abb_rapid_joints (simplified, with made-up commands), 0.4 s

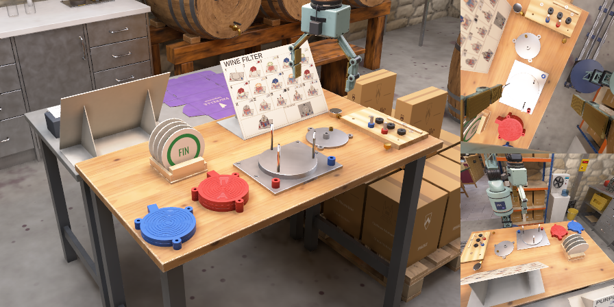R joints -21 28 109 -1 44 -83, 686 242 279, 0 -1 -100, -97 -25 1, 176. Torso joints 220. Camera -432 1355 899, 72 -49 -48, -57 -82 -2
MoveAbsJ [-20.6,28.3,108.5,-1.0,43.7,-82.9], v10, fine, tool0;
g_MoveTo 175.9;
Set_torso [220.4];

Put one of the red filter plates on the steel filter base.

MoveAbsJ [-25.9,31.2,103.7,0.2,45.1,-96.1], v300, fine, tool0;
g_MoveTo 176.0;
